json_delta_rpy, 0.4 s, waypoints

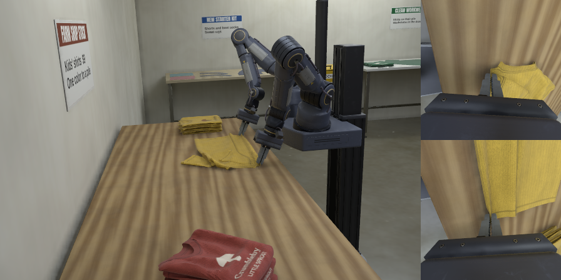R 305 -229 22, 38 -1 -93, 93 -2 38, 3. L 311 223 21, 37 -1 -93, 93 -2 37, 3. Base. Camera 687 1838 588, -10 -96 -27, -99 12 -5

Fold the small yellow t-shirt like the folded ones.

{"right": {"rotation": {"roll": 0.0, "pitch": 0.1, "yaw": 0.0}, "grip": 0.24}, "left": {"position": {"x": 0.0, "y": 0.0, "z": -0.2}, "rotation": {"roll": 0.0, "pitch": 0.1, "yaw": 0.0}, "grip": 0.24}, "base": {"forward": 0.0, "left": -0.2, "turn_left": 0.0}}
